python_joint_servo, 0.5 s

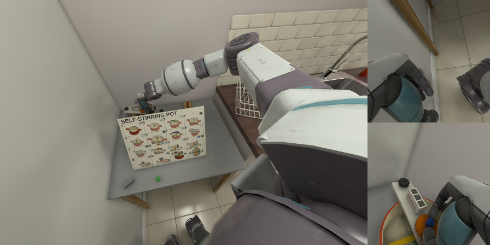R joints 94 44 -114 92 41 -39 82, 778 -192 898, 4 12 -99, 100 -1 4, 11, tips 24 35 133, 26 77 135, 9 56 78. L joints -37 18 -9 114 2 -55 19, 80 221 562, -45 -1 -89, -89 0 45, 30, tips 21 -33 153, 30 -83 154, 6 -83 155. Torso joints 557. Base. Head -36 51. Camera 105 -45 1532, 51 -37 -78, -59 -81 0
right.servo_j([1.637, 0.764, -1.987, 1.609, 0.715, -0.681, 1.432])
right.gripper.move(0.011)
right.move_thumb(0.024, 0.035, 0.133)
right.move_index(0.026, 0.077, 0.135)
right.move_middle(0.009, 0.056, 0.078)
left.servo_j([-0.647, 0.310, -0.161, 1.990, 0.041, -0.964, 0.331])
left.gripper.move(0.030)
left.move_thumb(0.021, -0.033, 0.153)
left.move_index(0.030, -0.083, 0.154)
left.move_middle(0.006, -0.083, 0.155)
torso.move(0.557)
base.move(0.000, 0.000, 0.000)
head.move(-0.628, 0.891)

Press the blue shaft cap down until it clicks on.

right.servo_j([1.690, 0.744, -2.014, 1.635, 0.742, -0.771, 1.404])
right.gripper.move(0.010)
right.move_thumb(0.024, 0.037, 0.134)
right.move_index(0.026, 0.079, 0.135)
right.move_middle(0.009, 0.055, 0.091)
left.servo_j([-0.646, 0.311, -0.160, 1.990, 0.042, -0.964, 0.330])
left.move_index(0.030, -0.084, 0.155)
